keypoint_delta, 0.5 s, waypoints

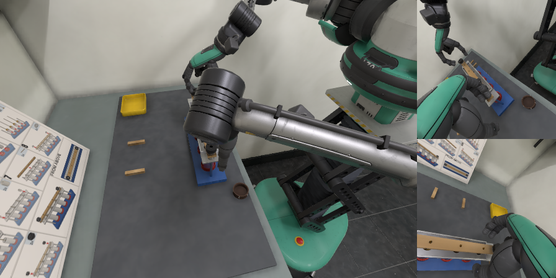R -19 343 558, -1 100 0, -98 -1 19, 57, tips 16 11 124, 24 83 125, 6 83 125, -10 41 61, -22 40 56. L 28 327 279, 0 100 -1, -7 -1 -100, 45, tips 15 -17 124, 24 -77 125, 6 -76 125, -10 -41 62, -22 -39 56. Base. Camera 551, 0 71 70, 100 0 0

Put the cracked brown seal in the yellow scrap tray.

R551492393505500525495500472t500499500i500500500m500501500r500500504l500500503 L535473382547500510454500491t500500500i500500500m500500500r500500504l500500503 B500500500
